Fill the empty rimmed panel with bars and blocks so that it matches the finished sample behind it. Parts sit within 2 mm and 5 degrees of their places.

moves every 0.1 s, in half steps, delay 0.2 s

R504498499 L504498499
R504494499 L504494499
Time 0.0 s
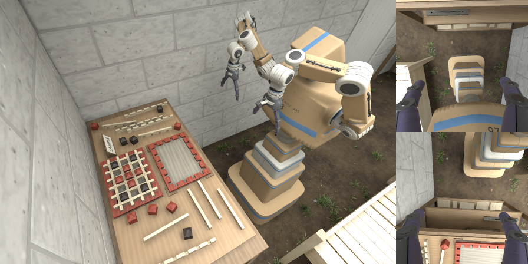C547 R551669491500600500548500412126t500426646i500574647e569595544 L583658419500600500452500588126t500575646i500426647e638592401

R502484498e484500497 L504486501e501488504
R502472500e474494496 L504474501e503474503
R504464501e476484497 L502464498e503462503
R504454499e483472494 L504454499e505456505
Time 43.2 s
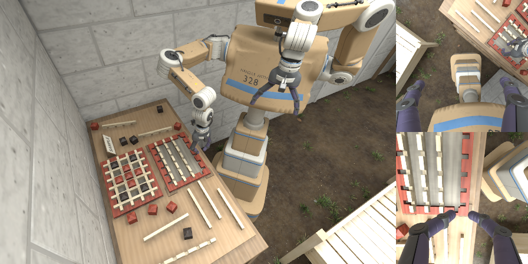C547 R514689402500600500589500546020t500481646i500518647e480596435 L571612388500600501407500537126t500575646i500426647e627543416

R551474499
R531484501
hold
R502496502
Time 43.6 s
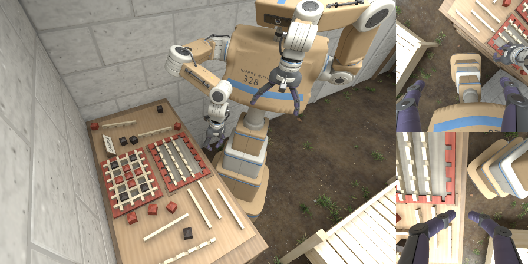C547 R525684401500600500589500546020t500481646i500518647e487592431 L571612387500600501407500537126t500575646i500426647e627543416

hold
hold
B500500497
B500501492
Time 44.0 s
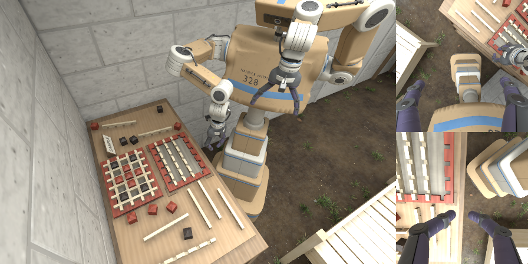C547 R525684401500600500589500546020t500481646i500518647e487592431 L571612388500600501407500537126t500575646i500426647e627543416

B500502486
B500502480
B500503474
B500504468
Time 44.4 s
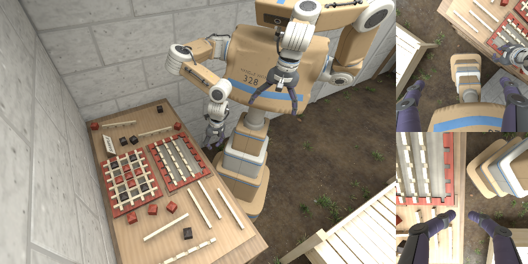C547 R523684403500600500590500543020t500481646i500518647e486592435 L568612388500600501409500541126t500575646i500426647e625543414

B500505461
B500505456
B500505452
B500506447
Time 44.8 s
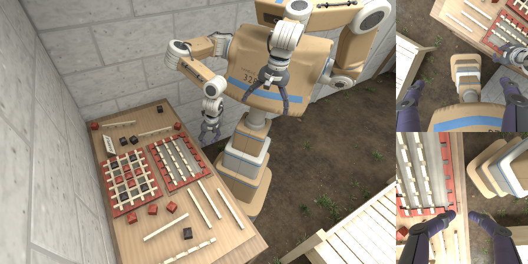C547 R518684411500600500595500532020t500481646i500518647e485592446 L561612390500600501414500551126t500575646i500426647e620543410

B500507441
B500507436
B500507434
B500508430
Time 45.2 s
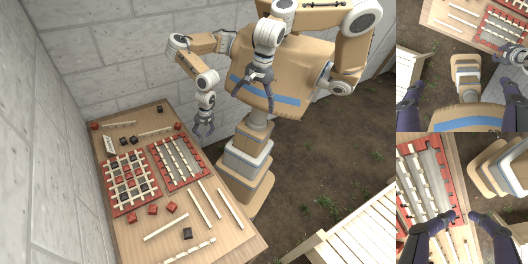C547 R511684423500600500599500515020t500481646i500518647e484592464 L550612396501600500424500565126t500575646i500426647e611543404

B500509425
B501509422
B501509419
B500510417
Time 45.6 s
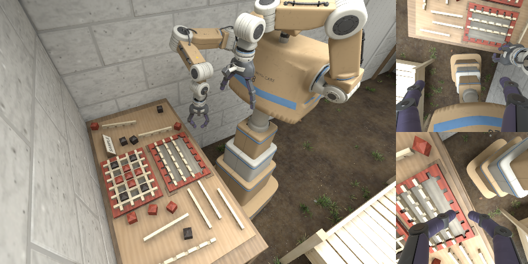C547 R505684440500600500600500493020t500481646i500518647e488592486 L537612405501600500440500580126t500575646i500426647e599543400

B500510417
B500510414
B500510414
B501510413
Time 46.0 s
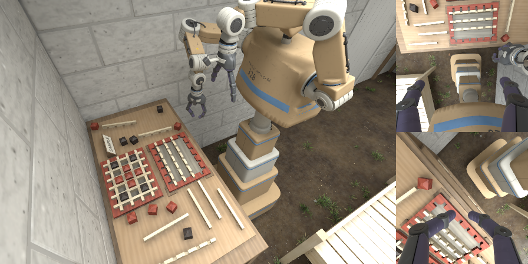C547 R504684461500600500595500469020t500481646i500518647e499592509 L526611419501600500462500592126t500575646i500426647e585543398

R502498498 B501510414
B500510414
B500509417
B501509419
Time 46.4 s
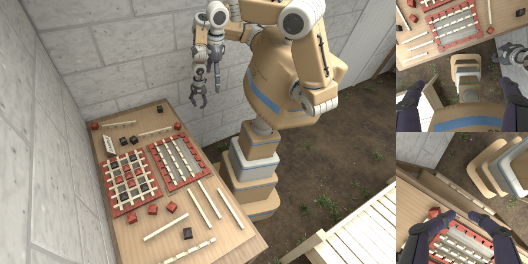C547 R509684484500600500582500443020t500481646i500518647e516592529 L518612437501600500490500600126t500575646i500426647e570543400

B501509418
B500509420
B500509423
B500509427
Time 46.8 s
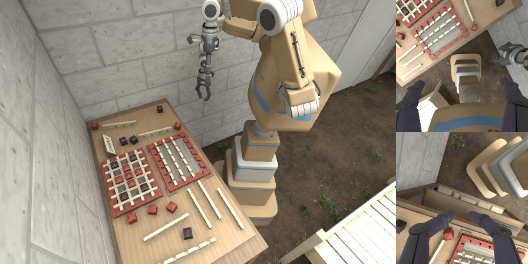C547 R516684499500600500568500427020t500481646i500518647e535592544 L515612452501600500511500599126t500575646i500426647e557543406

B500508431
B500507435
B500507441
B500507443
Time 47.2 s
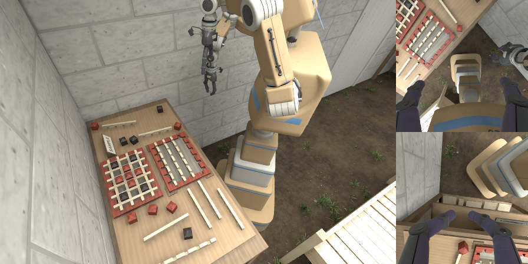C547 R527684513500600500552500414020t500481646i500518647e554592552 L516612466501600500532500595126t500575646i500426647e547543412

B500506449
B500505455
B500504459
B500504466
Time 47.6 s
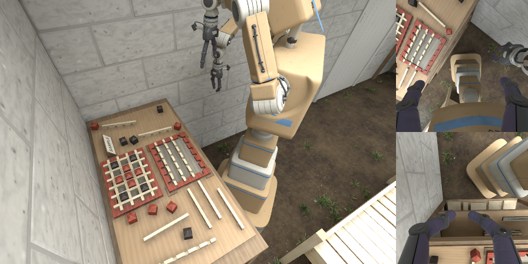C547 R536684521500600500537500407020t500481646i500518647e570592556 L519612477501600500546500589126t500575646i500426647e541543419

B500504472
B500503478
B500502484
B500501490
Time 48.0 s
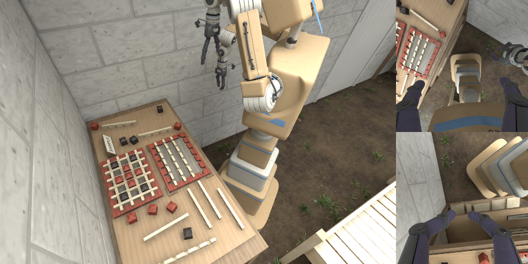C547 R542684525500600500529500404020t500481646i500518647e579592557 L521612483500600500554500584126t500575646i500426647e538543423

hold
hold
hold
L497518485500494500500t500495500i500506500
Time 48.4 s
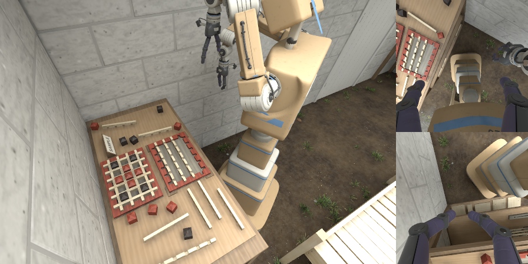C547 R544684526500600500527500404020t500481646i500518647e581592557 L521612484500600500555500583126t500575646i500426647e537543424

L491540474500486500500t500488500i500512500
L484560462500476500500t500488500i500512500
L479572454500472498500t500490500i500511500
L477582446500466498500t500493500i500511500
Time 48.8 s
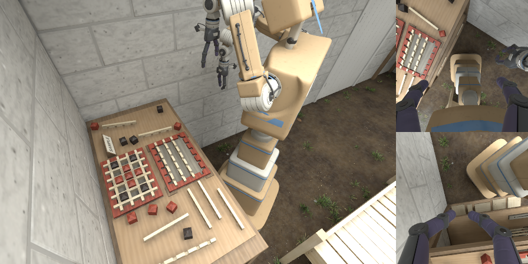C547 R544684526500600500527500404020t500481646i500518647e581592557 L519619480500600499547500588110t500564646i500437647e529544420

L476586441500464500500t500495500i500511500
L474586439500462500500t500495500i500511500
L476580440500462498500t500494500i500511500
L476576440500462498500t500493500i500511500
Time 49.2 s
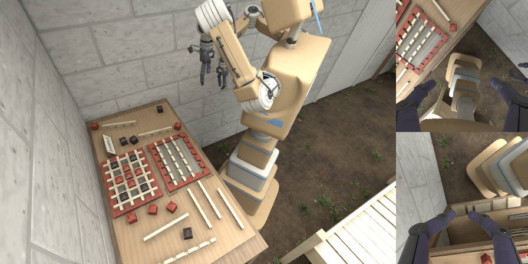C547 R543684526500600500527500404020t500481646i500518647e581592557 L513638468502600500522500598090t500556646i500449647e513551413

L476572440498462500500t500492500i500511500e453536469
L476570440498462500500t500492500i500512500e458536468
L476564440500462500500t500492500i500512500e461538465
L477560438500462500500t500492500i500512500e460542460
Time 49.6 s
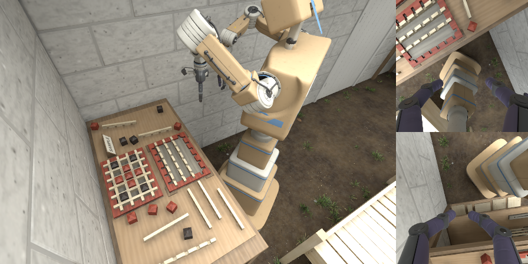C547 R543684526500600500527500404020t500481646i500518647e581592557 L507655456503600500494500600068t500547646i500462647e502559405

L479558438500462500500t500492500i500513500e457554456
L478552442500462500500t500489500i500512500e458560450
L478550440500462498500t500488500i500506500e463564445
L480546440500462498500t500487500i500505500e472560443
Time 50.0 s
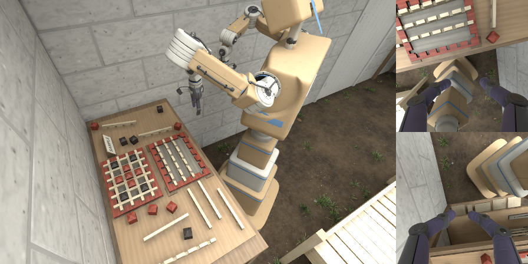C547 R543684526500600500527500404020t500481646i500518647e581592557 L502668443504600501465500594043t500536646i500477647e492570394

L482544441500462500500t500487500e478560440
L482540441500462500500t500493498i500513496e487556438
L482538441500462500500t500495500i500501500e494552435
L484534441500462500500t500498500i500498500e500550434
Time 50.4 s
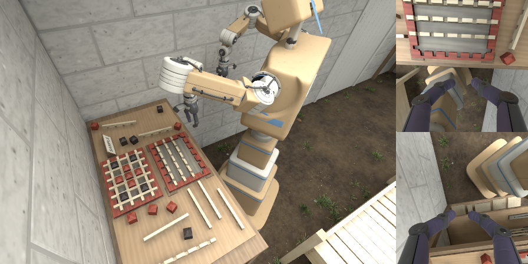C547 R543684526500600500527500404020t500481646i500518647e581592557 L497678430505600503440500580021t500521646i500483646e488583380

L484532441500462500500
L484530441500462500500
L487528440500462500500
L489526440500462500500
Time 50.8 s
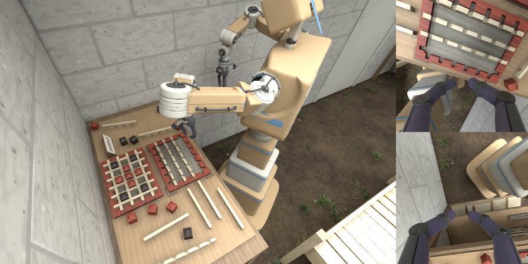C547 R543684525500600500527500404020t500481646i500518647e581592557 L493686417504600505420500560021t500519646i500482646e489592366

L488524442500462502500e525540442
L489522440500460502500e530536439
L491518441500462500500
L491518441500462500500
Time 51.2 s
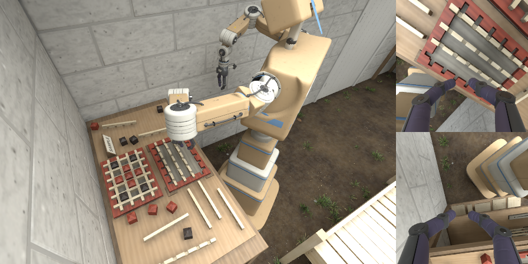C547 R543684526500600500527500404020t500481646i500518647e581592557 L489692404503600506406500534021t500519646i500481647e495600352

L492516445500466500500
L497508467500478500500
hold
hold
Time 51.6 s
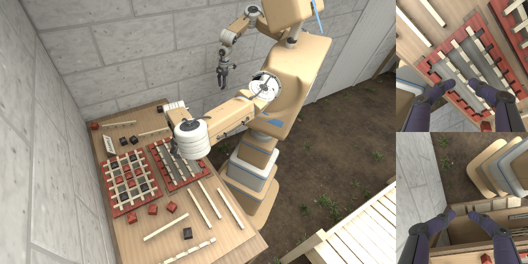C547 R543684525500600500527500404020t500481646i500518647e581592557 L487696393502600507401501511021t500519646i500481647e502604342

hold
hold
hold
L504494501
L504492501
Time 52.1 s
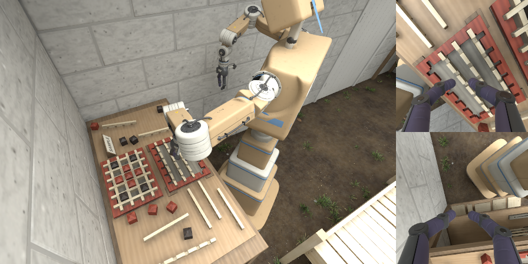C547 R543684526500600500527500404020t500481646i500518647e581592557 L487696393502600507401501510021t500519646i500481647e502604342

hold
L504496501
hold
hold
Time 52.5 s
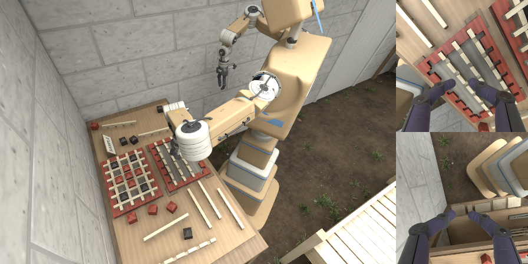C547 R543684526500600500527500404020t500481646i500518647e581592557 L487695393501600507401501511021t500519646i500481647e502604342

L499504475502484500500
L497510450502468500500
L497512438502462500500
L497512440500462502500
L497510440500460502500
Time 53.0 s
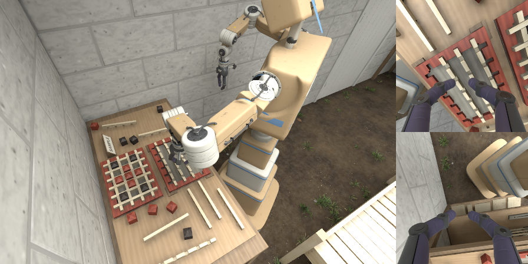C547 R543684525500600500527500404020t500481646i500518647e581592557 L486697385500600509400501492021t500519646i500481647e509607336

L497510440500460500500
L497508438500462500500
L499508438500462502500
L501506439500462502500
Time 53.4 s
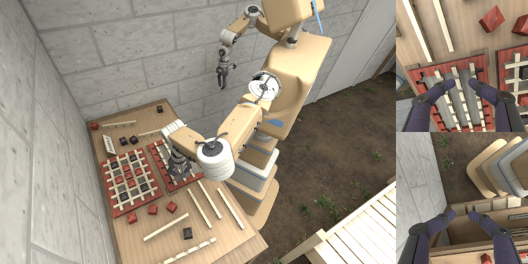C547 R543684526500600500527500404020t500481646i500518647e581592557 L484700372498600509407501464021t500519646i500481647e519611329

L501506439500460502500
L503504441500462502500
L503504439502462502500
L503504439502462500500
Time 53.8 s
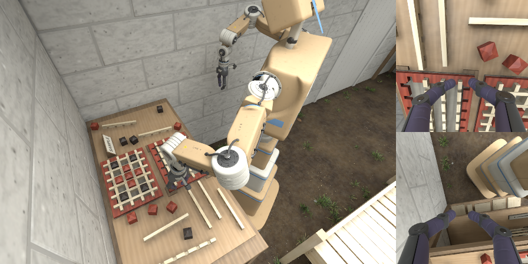C547 R543684526500600500527500404020t500481646i500518647e581592557 L484702358494600508421500438021t500519646i500481647e529613325

L505504438500462500500
L505504440500462502500
L505502440500462502500
L507502440500462502500
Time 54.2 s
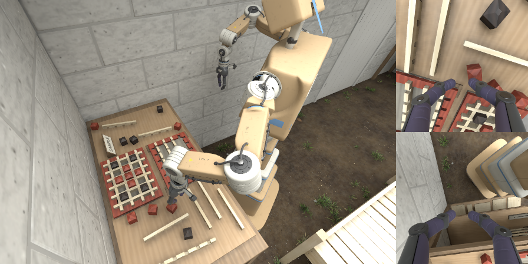C547 R543684526500600500527500404020t500481646i500518647e581592557 L484704343491599507445501417021t500519646i500481647e536614322

L509502441500462502500
L507502440500462502500
L507502438498460502500
L509502441498462502500
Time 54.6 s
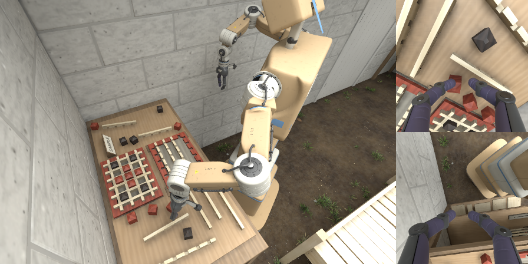C547 R543684526500600500527500404020t500481646i500518647e581592557 L485705329489599504471501404021t500519646i500481647e541614321

L509500441500462502500
L509500441500462502500
L509502439500462502500e502512500
L511502439498462502500
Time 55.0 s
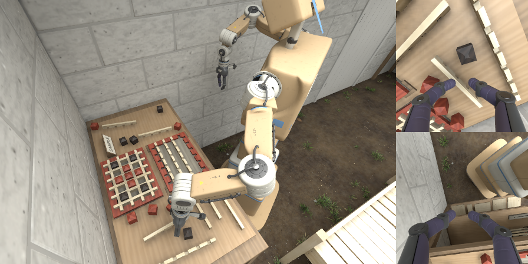C547 R543684526500600500527500404020t500481646i500518647e581592557 L486706318488599501496501400021t500519646i500481647e544615320

L511500441498462502500
L508500444498466502500
L507500448500468502500
L507500457500472502500
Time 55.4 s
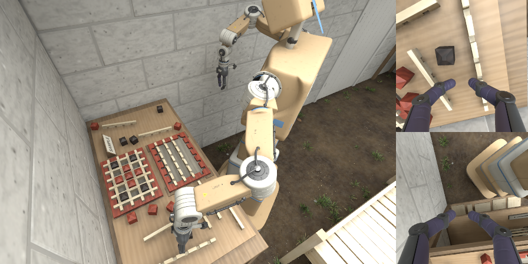C547 R543684525500600500527500404020t500481646i500518647e581592557 L488707305487599497524500403021t500519646i500481647e544616321

L507498469498480500500
L506498483498490500500
hold
hold
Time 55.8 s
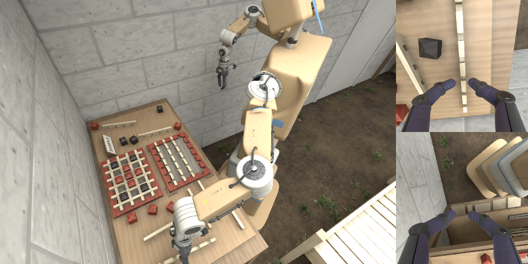C547 R543684525500600500527500404020t500481646i500518647e581592557 L488707297488599495538500408021t500519646i500481647e542616321

hold
L503508503
L503522505500498502500
L503534505
L503540503
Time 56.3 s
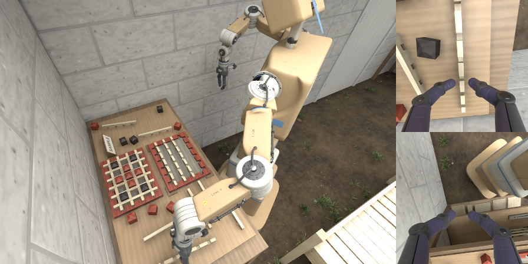C547 R543684526500600500527500404020t500481646i500518647e581592557 L488709297487599495538500408021t500519646i500481647e542618321

L502536500
L502526500
L504516501
L504504501
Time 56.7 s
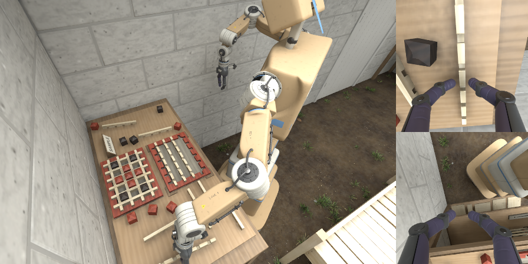C547 R543684525500600500527500404020t500481646i500518647e581592557 L488718298487599495539500408021t500519646i500481647e540621322

L504498501
hold
hold
Lt500495500i500505500
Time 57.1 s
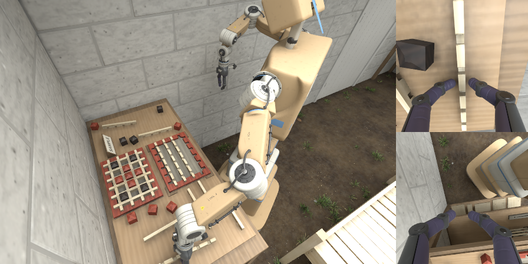C547 R543684526500600500527500404020t500481646i500518647e581592557 L489720298487599495539500408021t500519646i500481647e540622323

L503498503498500500500
Lt500495500i500505500
Lt500495500i500505500
Lt500495500i500505500
Lt500499500i500501500
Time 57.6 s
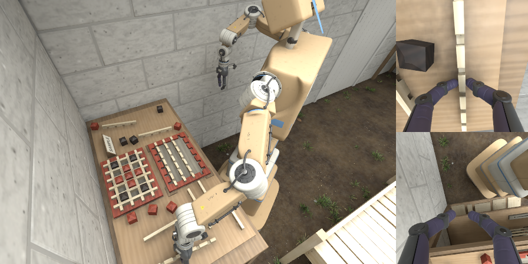C547 R543684526500600500527500404020t500481646i500518647e581592557 L489720298487599494539499408010t500513646i500486647e540622323

Lt500493496i500511495
Lt500486493i500521489
Lt500481490i500528485
L502492500
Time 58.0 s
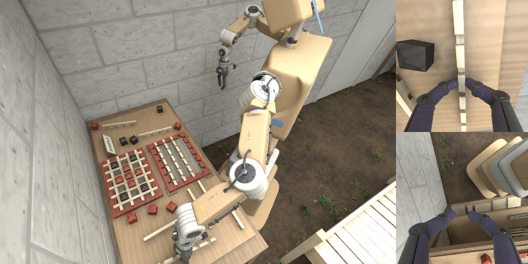C547 R543684526500600500527500404020t500481646i500518647e581592557 L489720298487599494539499408007t500512646i500488646e540622323

L502472500
L503450503500502500500
L503432515502506500500e521476490
L499426533502510500500e523476491
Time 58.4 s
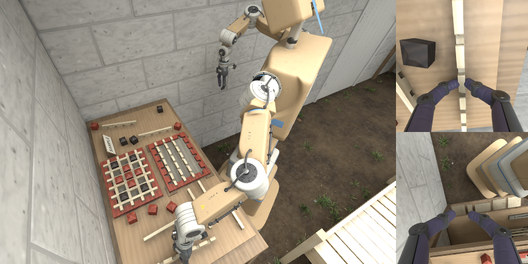C547 R543684525500600500527500404020t500481646i500518647e581592557 L488715298487599494539499408006t500511645i500489646e541619322

L496442565500522500500e520486494
L491464596500532500500
L490484610502538500500
L491494615502540500500
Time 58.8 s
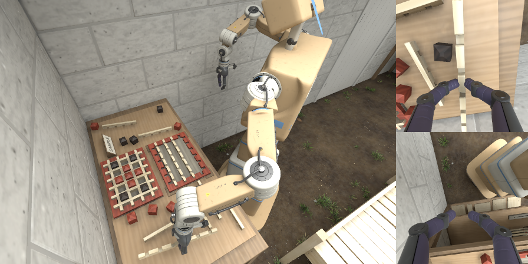C547 R543684526500600500527500404020t500481646i500518647e581592557 L487703314486599496521499402006t500511645i500489646e547616320

L494498613502540500500
L495498616502540500500e469490503
L499498616502540500500e456486507
L500498613502538498500e453494508
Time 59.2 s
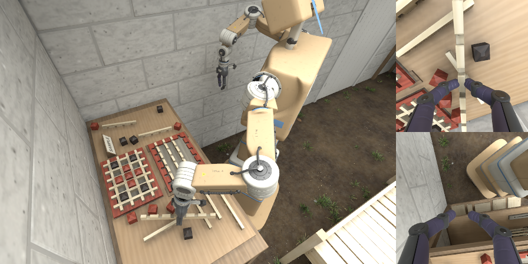C547 R543684525500600500527500404020t500481646i500518647e581592557 L485703335485599500495499400006t500511645i500489646e543615320

L502498613504540499500e446496513
L502496611504540501500e439492517
L509496610502538500500e429488523
L510496611502538500500e424490530
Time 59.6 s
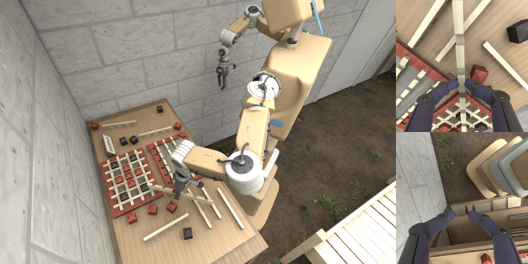C547 R543684526500600500527500404020t500481646i500518647e581592557 L485703360486599505466500406006t500511645i500489646e532613323

L512496611502538498500
L512496611502538498500
L516498614502540500500
L518498613502540500500
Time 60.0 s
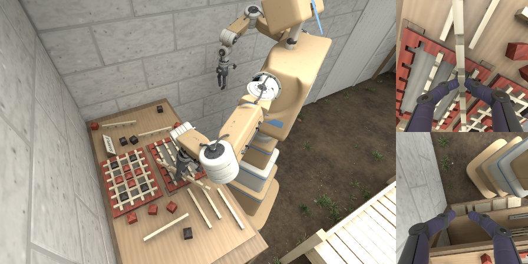C547 R543684526500600500527500404020t500481646i500518647e581592557 L488703384489599509441501419006t500511645i500489646e514610332

L521500609502538498500
L521502609502538498500
L520512603502536500500
L517524590502532500500
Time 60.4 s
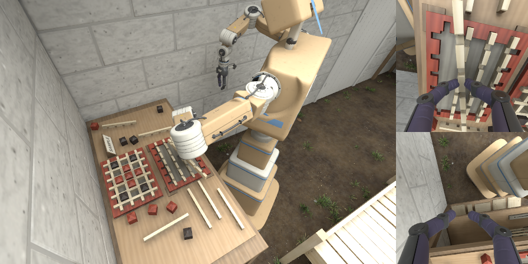C547 R543684526500600500527500404020t500481646i500518647e581592557 L492704408492599513420501440006t500511645i500489646e495608352

L513536554502520498500
L509540524
L505526507502502500500
L502506500
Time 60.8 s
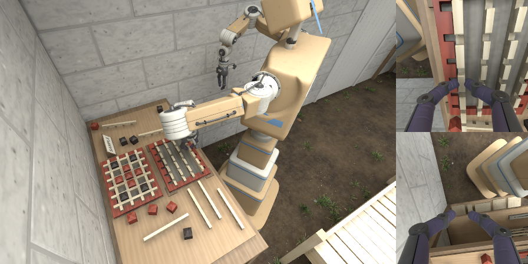C547 R543684526500600500527500404020t500481646i500518647e581592557 L494712421495599514412502453006t500511645i500489646e488612366

hold
hold
hold
L502498500500500502500
L502500498
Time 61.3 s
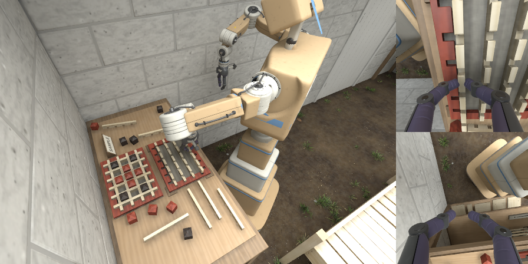C547 R543684526500600500527500404020t500481646i500518647e581592557 L494713421495599515412502453006t500511645i500489646e488613366

L502504498
L502508498
L502506498
L504504499
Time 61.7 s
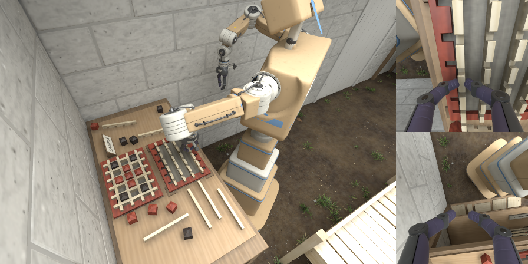C547 R543684526500600500527500404020t500481646i500518647e581592557 L494715421494599515412502453006t500511645i500489646e488614367

L505500497
L505498497
L505500497
L504502499498500500500
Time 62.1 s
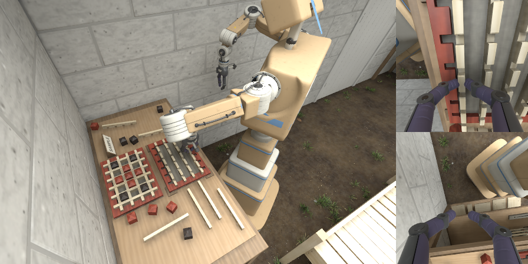C547 R543684526500600500527500404020t500481646i500518647e581592557 L494715420494599515412502453006t500511645i500489646e488614366

L502506500496500499500
L502508502
L502506502498500500500
L502502500
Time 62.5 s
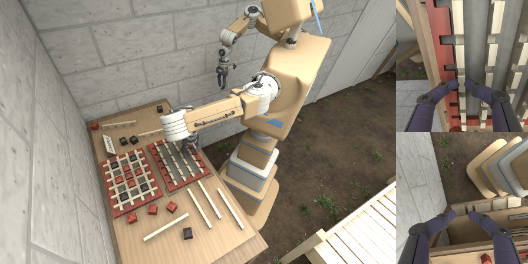C547 R543684526500600500527500404020t500481646i500518647e581592557 L494717420495599513412501453006t500511645i500489646e487615368

L502500500
hold
hold
Lt500486493i500522489
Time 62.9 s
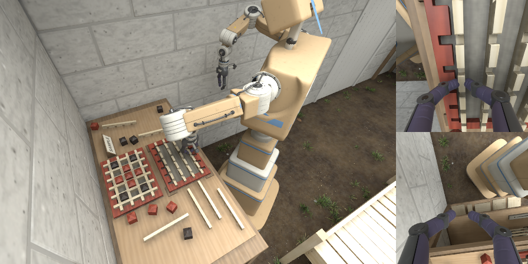C547 R543684526500600500527500404020t500481646i500518647e581592557 L494718420495599513412501453006t500511645i500489646e487616369

Lt500494498i500509497
Lt500501500i500499500
Lt500503500i500497500
Lt500505500i500495500
Lt500505500i500495500
Lt500504500i500494500
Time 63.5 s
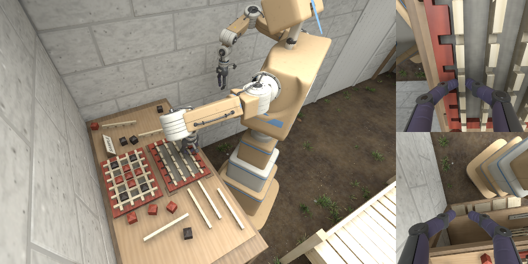C547 R543684526500600500527500404020t500481646i500518647e581592557 L494718420495599513412501453011t500514646i500486646e487616368

L504496501i500494501
Li500494501
hold
L502494500
